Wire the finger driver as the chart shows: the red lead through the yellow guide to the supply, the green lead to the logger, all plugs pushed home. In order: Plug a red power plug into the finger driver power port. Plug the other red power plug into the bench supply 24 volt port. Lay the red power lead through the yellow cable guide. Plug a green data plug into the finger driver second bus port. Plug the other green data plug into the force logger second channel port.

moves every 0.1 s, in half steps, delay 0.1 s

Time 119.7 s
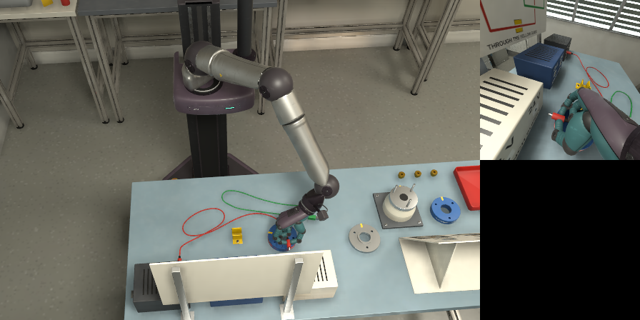C554 R539859428501590456400500497002t518534606i519557607m506545563r490543556l478542551e526752502

Rm500500502r500499501l501499501
R500498493t500505498i501495497m500500501
R499498478t500506498i501494497m500500499r500500499
R501498470t500507497i501493497l500501499
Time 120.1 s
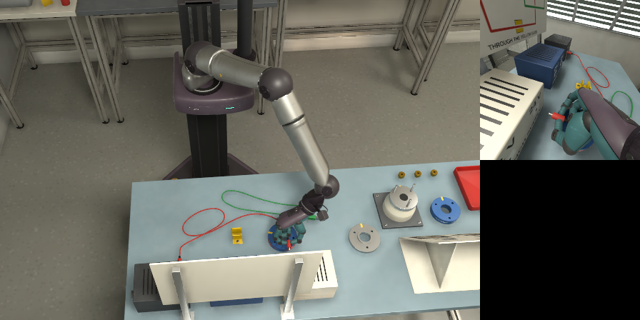C554 R539859427501590456400500497002t518534606i519557607m506545565r490542558l479541552e526752502

R500500468502500499500
R500498476
R499498481r499501499
R498498487
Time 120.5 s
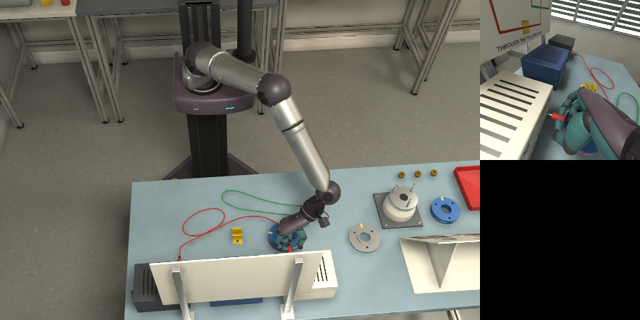C554 R540859422501590457400500498001t518534606i519557607m506545563r490543557l478542551e525755500

R499498488
hold
hold
R499498498t502508497i502492496m500501499
